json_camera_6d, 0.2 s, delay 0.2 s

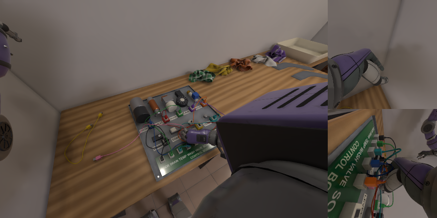R 112 121 577, -30 -16 94, -95 9 -29, 1, tips 11 37 124, 16 59 126, 6 45 63, -10 43 56. L -514 -233 361, -16 -3 99, 97 -19 16, 13, tips 15 -27 125, 15 -66 125, 6 -43 74, -10 -40 66. Base. Head -28 50. Camera 1408, 0 -64 -76
{"right": {"position": [0.112, 0.121, 0.577], "rotation": [0.037, 0.984, 0.177, -0.953, 0.088, -0.289], "gripper": 0.001, "thumb": [0.011, 0.037, 0.124], "index": [0.016, 0.059, 0.126], "middle": [0.006, 0.045, 0.063], "ring": [-0.010, 0.043, 0.056]}, "left": {"position": [-0.514, -0.233, 0.361], "rotation": [-0.177, -0.982, -0.062, 0.970, -0.185, 0.156], "gripper": 0.013, "thumb": [0.015, -0.027, 0.125], "index": [0.015, -0.066, 0.125], "middle": [0.006, -0.043, 0.074], "ring": [-0.010, -0.040, 0.066]}, "base": [0.000, 0.000, 0.000], "head": [-0.488, 0.871]}

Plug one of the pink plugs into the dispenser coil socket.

{"right": {"position": [0.111, 0.119, 0.577], "rotation": [0.039, 0.983, 0.177, -0.954, 0.089, -0.288], "gripper": 0.000, "thumb": [0.015, 0.035, 0.123], "index": [0.016, 0.059, 0.124], "middle": [0.006, 0.044, 0.070], "ring": [-0.010, 0.041, 0.062]}, "left": {"position": [-0.513, -0.234, 0.360], "rotation": [-0.177, -0.982, -0.063, 0.970, -0.185, 0.156], "gripper": 0.013, "thumb": [0.015, -0.027, 0.125], "index": [0.015, -0.066, 0.125], "middle": [0.006, -0.043, 0.074], "ring": [-0.010, -0.040, 0.066]}, "base": [0.000, 0.000, 0.000], "head": [-0.487, 0.871]}
